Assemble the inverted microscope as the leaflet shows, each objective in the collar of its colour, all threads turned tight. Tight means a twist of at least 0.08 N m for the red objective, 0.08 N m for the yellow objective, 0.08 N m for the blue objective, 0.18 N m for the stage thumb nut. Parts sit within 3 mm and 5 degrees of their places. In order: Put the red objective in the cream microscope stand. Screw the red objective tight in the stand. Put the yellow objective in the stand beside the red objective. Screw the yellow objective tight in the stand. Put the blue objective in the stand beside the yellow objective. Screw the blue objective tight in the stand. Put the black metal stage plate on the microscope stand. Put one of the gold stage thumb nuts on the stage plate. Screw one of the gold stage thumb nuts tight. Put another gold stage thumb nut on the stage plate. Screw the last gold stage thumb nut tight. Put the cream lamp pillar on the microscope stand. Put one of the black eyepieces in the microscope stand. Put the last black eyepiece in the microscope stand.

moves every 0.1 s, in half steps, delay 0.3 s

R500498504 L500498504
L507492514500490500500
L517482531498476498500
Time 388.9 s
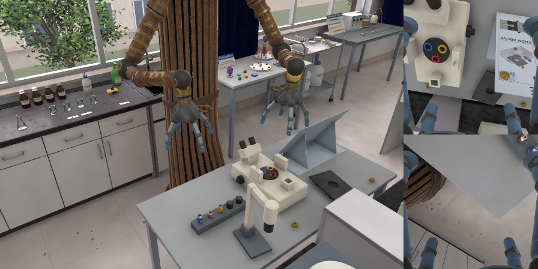C531 R485685553509600498414506449195t500390679i609500679m500609679r391500679e407629629 L602688593493600494505506600195t500610679i610500679m500390679r390500679e614631700

L530482549496460496500
L539486568496446496500
L541494570496442496500
L536500561496448496500e436530549
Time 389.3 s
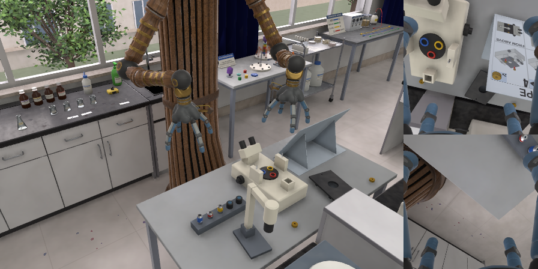C531 R485685553509600498414506449195t500390679i609500679m500609679r391500679e407629629 L605686596495600493493507600195t500610679i610500679m500390679r390500679e612633703

L532504553496454498500
L528506547498462498500
L522504539498468498500
L515502527500480498500
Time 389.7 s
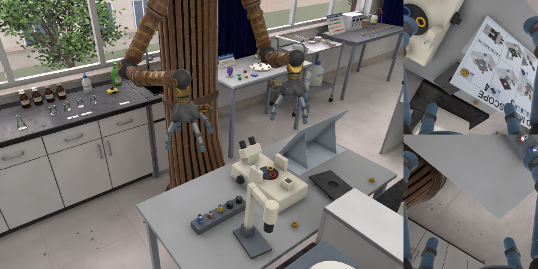C531 R485685553509600498414506449195t500390679i609500679m500609679r391500679e407629629 L613685610501599488454512588195t500610679i610500679m500390679r390500679e597641717

hold
hold
hold
hold
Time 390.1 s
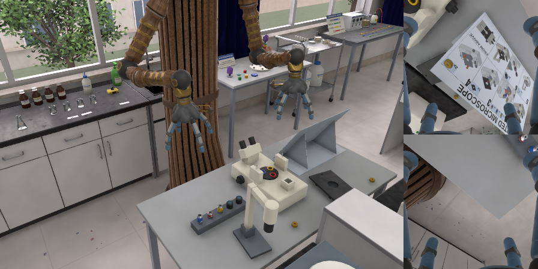C531 R485685553509600498414506449195t500390679i609500679m500609679r391500679e408629629 L617685616504599486438514577195t500610679i610500679m500390679r390500679e585645721

L500500504500498500500
R500496500t500504500i496500500m500496500r504500500 L500498504498498500500
R502492492498500500500t500509500i491500500m500491500r509500500 L500490504490500498500e503500520
R505488486496500500500t500511500i489500500m500489500r511500500 L502482504484500495500e514496539
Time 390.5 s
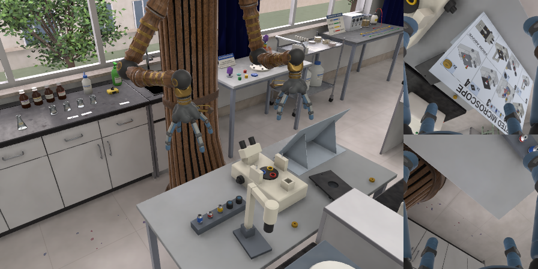C531 R485685553508600498414506449195t500390679i609500679m500609679r391500679e408629629 L617686616505599487438513577195t500610679i610500679m500390679r390500679e585644721

R505486484t500509500i489500500m500489500r511500500 L502480508482500493500e524492547
R507486484496500498500t500507500i489500500m500489500r511500500 L500482508482500493500e532488551
R507486484496500498500t500506500i489500500m500489500r511500500 L500482506482502495500e538484550
R505484480496500500500t500506500i489500500m500489500r511500500 L500482504482502495500e538482550
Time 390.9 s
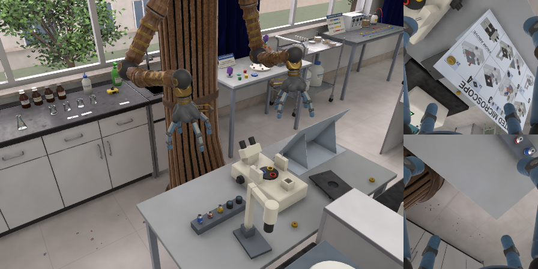C531 R486684550509600496414506449178t500401679i599500679m500599679r401500679e408629627 L618683615507598479438521576195t500610679i610500679m500390679r390500679e586644726

R510470454492500498500t500506500i489500500m500489500r511500500 L500474506474500493500e535476567
R517452421486500495500t500507500i489500500m500489500r511500500 L498464506466500491500
R522440405482502495500t500508500i489500500m500489500r511500500e529498435 L498472508474502493500
R524438403482502495500t500509500i489500500m500489500r511500500e521488427 L498488506488502498500
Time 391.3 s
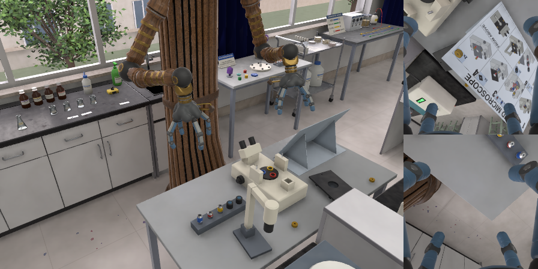C531 R487680545510599494414505449155t500410679i585500679m500585679r415500679e410630625 L618679616512593466440534572195t500610679i610500679m500390679r390500679e594641737

R522434403480500495500t500509500i489500500m500489500r511500500e513482428
R522430403478500493500t500509500i488500500m500488500r512500500e509476432
R520424409476502493500t500509500i488500500m500488500r512500500e503472436
R517418415476502493500t500509500i488500500m500488500r512500500e500470440
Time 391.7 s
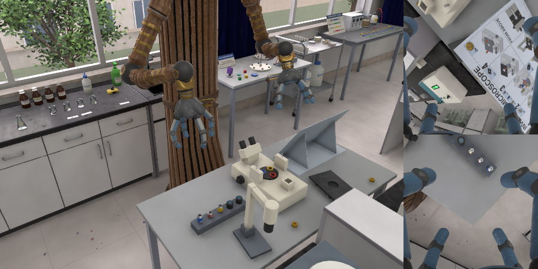C531 R492668524513598483414503449131t500420679i571500679m500571679r429500679e416629611 L617674616516587453442547566195t500610679i610500679m500390679r390500679e598637750

R517408425472500493500t500511500i487500500m500487500r513500500
R517400435470500491500t500512500i487500500m500487500r513500500
R514390453468502491500t500512500i487500500m500487500r513500500
R509384472466502491500t500513500i487500500m500487500r513500500
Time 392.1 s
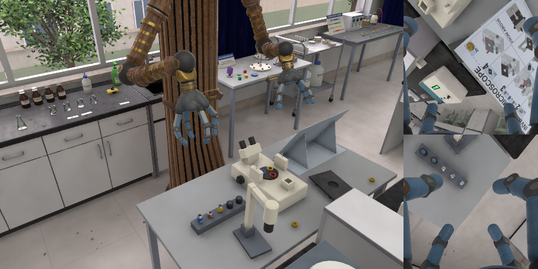C531 R497651503517593469414499450105t500432679i557500679m500557679r443500679e417623596 L617674616516587453442547566195t500610679i610500679m500390679r390500679e598637751

R504382494466500489500t500513499i488500499m500488499r512500499
R499384514466500489500t500513499i493500499m500493499r507500499
R497404522472502491500t500513500i496500500m500496500r504500500
R497430520480502495500t500505500i498500500m500498500r502500500
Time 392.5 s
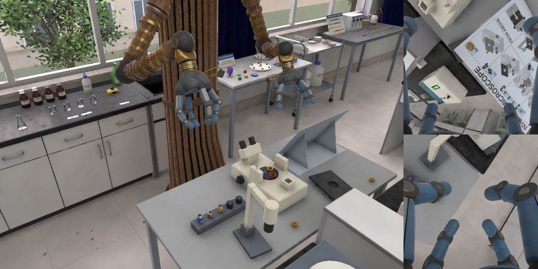C531 R500624493524581447413493451069t500451679i539500679m500539679r461500679e415618590 L617674616516587453442547566195t500610679i610500679m500390679r390500679e598637751

R499462514488500498500t500506497i487500495m500487495r513500495
R500486506t500503500i499500500m500499500r501500500
Rt500506499i493500498m500493498r506500498
Rt500511496i486500494m500486494r514500494
